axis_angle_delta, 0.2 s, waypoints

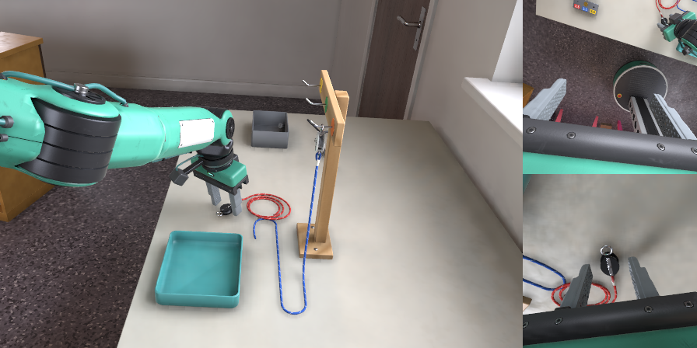R 634 195 22, 17 18 -97, -73 69 0, 48. L 503 422 518, 0 0 -100, 0 -100 0, 110. Camera 587 -657 607, 12 85 -51, 99 -10 6

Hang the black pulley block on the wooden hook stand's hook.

right position: 0.0 0.0 -0.5; rotation: 0.44 -0.88 -0.16 0.2
left position: 0.0 0.0 0.0; rotation: 0.69 -0.72 -0.07 0.1
